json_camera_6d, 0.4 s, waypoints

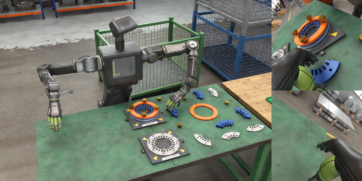R -459 200 1669, 2 85 53, 16 52 -84, 96, tips 15 -12 123, 21 106 124, 4 106 125, -13 107 122, -28 104 102. L 274 116 2008, -2 81 58, 93 -19 30, 65, tips 15 -7 124, 21 -87 125, 4 -87 126, -12 -87 122, -27 -88 110. Base. Camera 1217, -1 -85 -53
{"right": {"position": [-0.459, 0.200, 1.669], "rotation": [0.987, -0.101, 0.127, 0.161, 0.521, -0.838], "gripper": 0.096, "thumb": [0.015, -0.012, 0.123], "index": [0.021, 0.106, 0.124], "middle": [0.004, 0.106, 0.125], "ring": [-0.013, 0.107, 0.122], "little": [-0.028, 0.104, 0.102]}, "left": {"position": [0.274, 0.116, 2.008], "rotation": [-0.358, -0.549, 0.756, 0.934, -0.191, 0.303], "gripper": 0.065, "thumb": [0.015, -0.007, 0.124], "index": [0.021, -0.087, 0.125], "middle": [0.004, -0.087, 0.126], "ring": [-0.012, -0.087, 0.122], "little": [-0.027, -0.088, 0.110]}, "base": [0.000, 0.000, 0.000]}

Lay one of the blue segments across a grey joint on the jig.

{"right": {"position": [-0.459, 0.200, 1.669], "rotation": [0.987, -0.101, 0.127, 0.161, 0.523, -0.837], "gripper": 0.096, "thumb": [0.015, -0.012, 0.123], "index": [0.021, 0.106, 0.124], "middle": [0.004, 0.106, 0.125], "ring": [-0.013, 0.107, 0.122], "little": [-0.028, 0.104, 0.102]}, "left": {"position": [0.270, 0.142, 2.021], "rotation": [-0.366, -0.560, 0.743, 0.930, -0.192, 0.313], "gripper": 0.066, "thumb": [0.015, -0.007, 0.124], "index": [0.021, -0.087, 0.125], "middle": [0.004, -0.087, 0.126], "ring": [-0.012, -0.087, 0.122], "little": [-0.027, -0.089, 0.110]}, "base": [0.000, 0.000, 0.000]}
